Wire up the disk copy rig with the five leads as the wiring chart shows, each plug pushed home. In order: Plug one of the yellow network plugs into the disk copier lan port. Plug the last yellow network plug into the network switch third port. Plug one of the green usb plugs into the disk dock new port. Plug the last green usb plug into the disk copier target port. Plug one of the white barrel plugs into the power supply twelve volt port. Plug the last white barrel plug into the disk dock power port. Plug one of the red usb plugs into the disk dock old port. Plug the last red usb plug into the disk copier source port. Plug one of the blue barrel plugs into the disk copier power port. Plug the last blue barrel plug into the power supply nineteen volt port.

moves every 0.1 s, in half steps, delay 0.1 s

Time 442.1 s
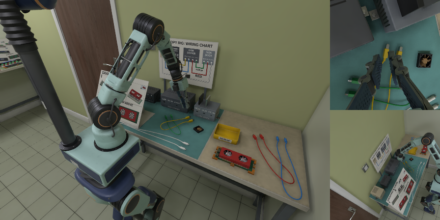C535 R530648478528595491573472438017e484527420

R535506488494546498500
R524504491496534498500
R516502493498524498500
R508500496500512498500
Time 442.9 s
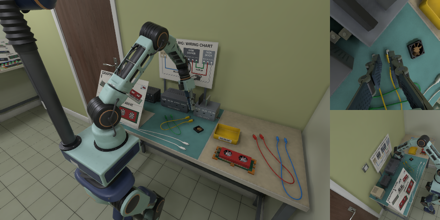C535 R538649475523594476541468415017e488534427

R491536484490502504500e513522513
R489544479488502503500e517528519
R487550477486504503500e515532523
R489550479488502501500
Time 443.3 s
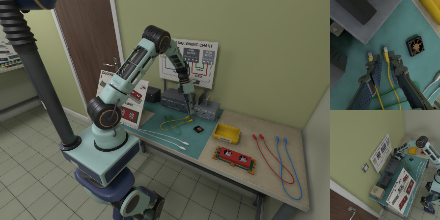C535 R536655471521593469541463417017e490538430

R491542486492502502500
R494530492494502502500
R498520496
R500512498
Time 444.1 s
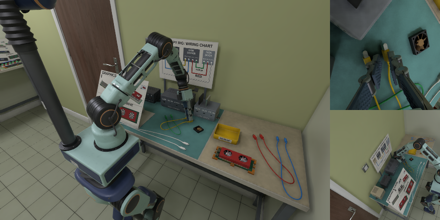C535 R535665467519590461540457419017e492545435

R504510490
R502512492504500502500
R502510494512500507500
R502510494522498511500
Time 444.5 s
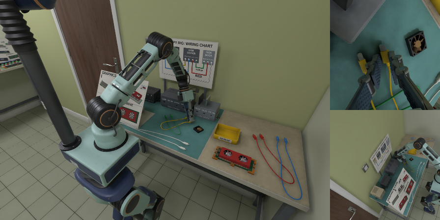C535 R536666465519590462539457419018e493544433

R502512494527498513500
R502512494527500515494
R504510490527500515500
R505510488527500513500
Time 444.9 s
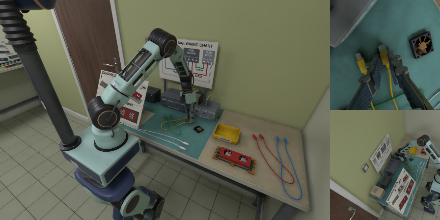C535 R536666464511597478543476413016e496540423

R505510488525500513500
R505510488522500511493
R504508490514500507493
R502508492504500502493
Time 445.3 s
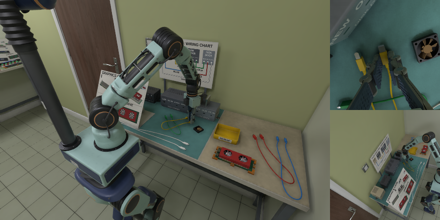C535 R537667463501600498544498410013e501538409

hold
hold
hold
R502498496
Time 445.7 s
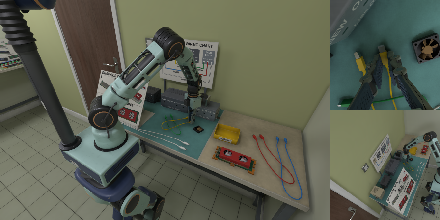C535 R537667463500600500544500410013e502538408

R500486498
R500476494500504498500
R501474482500506498500e491482478
R502476464500508500500e492480468
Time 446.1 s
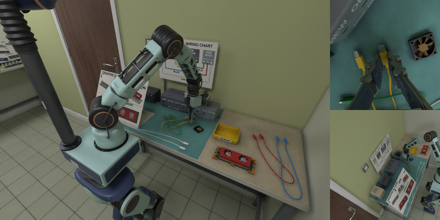C535 R537664461501600500543499410013e500536407

R502478450500512502500
R503484438500516502500
R501492428500518500500
R498498424500518500500
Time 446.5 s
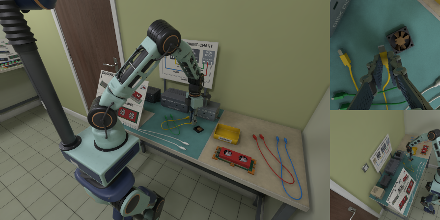C535 R538660450501600500533500406013e497531400

R492500420500518502500
R488500421498520502500
R484500421498520502500
R476498425498520500500
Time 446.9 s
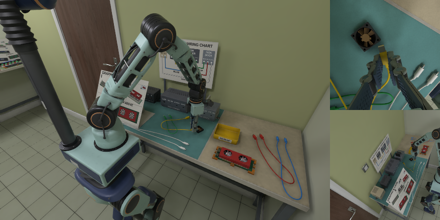C535 R536659433500600500519500402013e493525392

R469498428500518500500
R461496432500518500500
R457494436500520502500e463476472
R449492444498520502500e459476476
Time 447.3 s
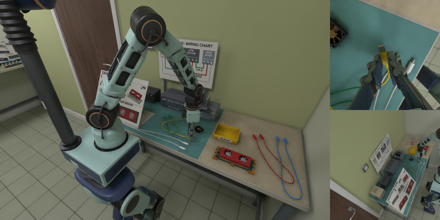C535 R528659417501600500505500400013e486520386

R448494450498518502500e457476484
R454494460500514502500e462480490
R461494468500512502500e468482492
R473496477498508500500
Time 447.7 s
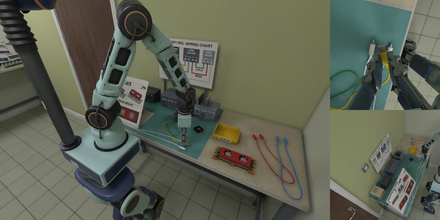C535 R518657407500600500493500400013e477515383

R483498485498506500500
R490500494
hold
hold
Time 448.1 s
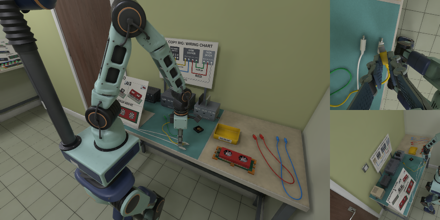C535 R515657405500600499489499401013e473513382

hold
R500488500
R500474500502498500500
R500458502502496500500
R498446508500494500500
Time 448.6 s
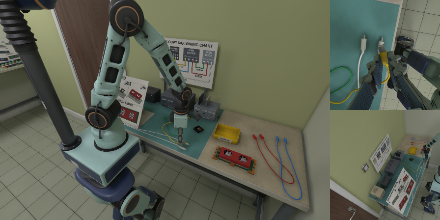C535 R515654405500600500489500401013e470512382

R489440522500490500500
R482440535500486500500
R473450555500480502500
R464464574500476502500
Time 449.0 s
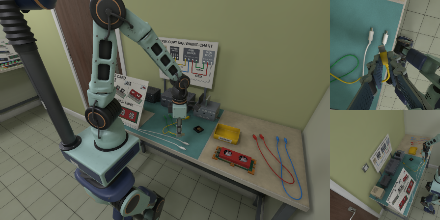C535 R512642409501600500497500400013e457508384

R458480590500470500500
R453492602502466500500
R453500608502466502500
R457502610502466502500
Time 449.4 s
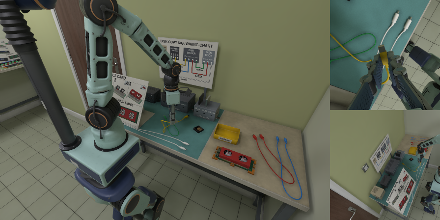C535 R504636427501600499518499402013e452507389

R467500611502466500500e551514518
R477500613502466500500
R487500615502466500500
R494500620502464500500
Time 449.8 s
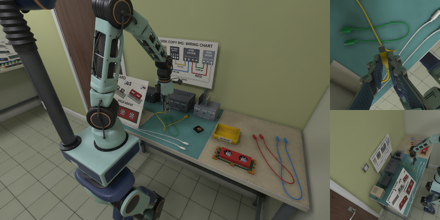C535 R496636451501600499543499410013e462509393

R498500620504464500500
R499500616504466500500
R491500612502466500500
R481502609502466500500e543546564
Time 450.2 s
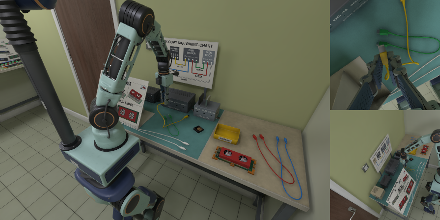C535 R495636477500600500565500424013e477518406

R475510595502470498500e531544560
R472520579502474498500
R473532559502480500500
R478542541502484500500
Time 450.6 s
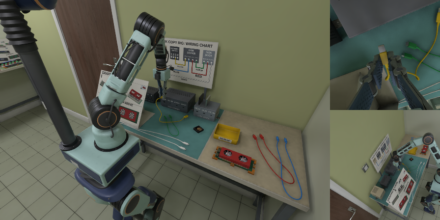C535 R490639497500600500581500441013e484527420

R487552523502490500500
R494556510502494500500
R498550502
R500542500502498500500
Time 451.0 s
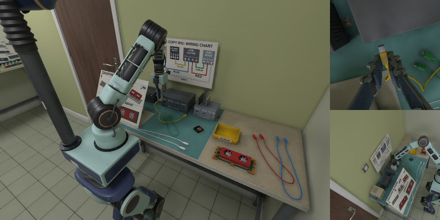C535 R487649503500600501585500448013e487534427

R500530500
R500520498
R500508500
hold
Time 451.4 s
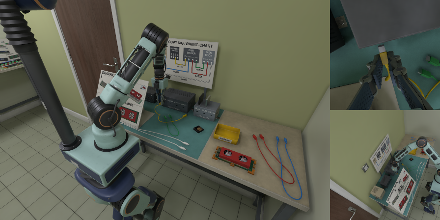C535 R487656503500600501586501449013e488537430

hold
hold
R504502502
R510504506
R512504509498500500500
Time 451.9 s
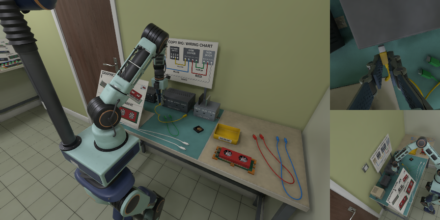C535 R487657504500600501586501449013e488537430

R512502511
R508502510
R508500510
R507500512
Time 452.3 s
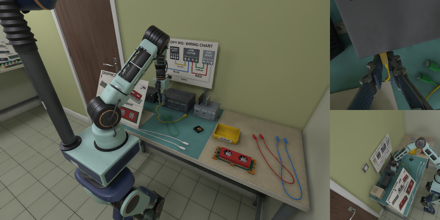C535 R490657506500600500586500449013e489539432

R511500519e510512506
R513500521
R513500523
hold
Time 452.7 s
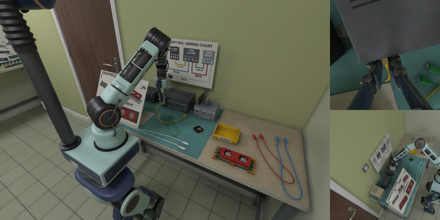C535 R491657507500600499586500449013e490541433

R509500514
R507500512
R506500510
R500500502
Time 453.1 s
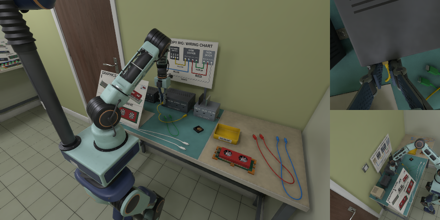C535 R491657508499600499586500449013e491542434

R498500496
R496500496
hold
hold
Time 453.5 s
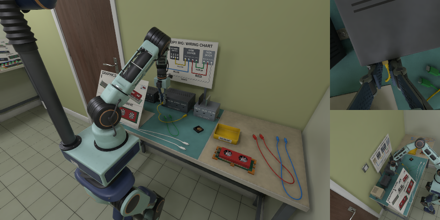C535 R491657508500600501586500449013e490541433

R498500500500500500513
R500498502
hold
R502496502
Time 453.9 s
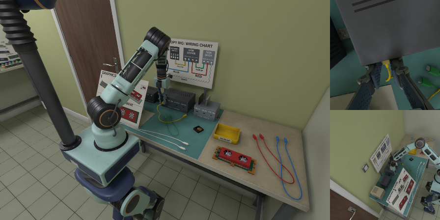C535 R491657508501600501586500449024e490541433

R500482498
R498466494
R498464492
R500474490500502502491
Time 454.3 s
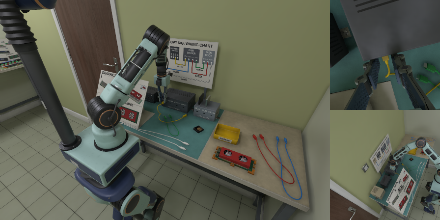C535 R491652508501600501586500449026e489539431

R511482484502504504500
R525484475506506506500
R542484464510510510500e527488443
R556488453509516512500e535492432
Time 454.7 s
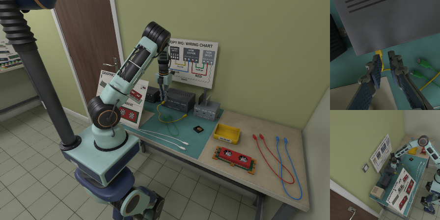C535 R495648504497600504584505446017e490535426

R573498447511518515500e544500424
R583506442515520517500
R593514438517522519500
R593516438515522519500
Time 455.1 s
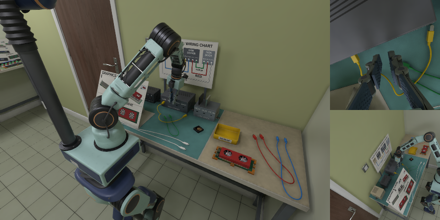C535 R511648492488598515574520435017e498535410

R591516442515520519500
R583512446513520517500e546542424
R568510453511516513500
R556510465510514510500
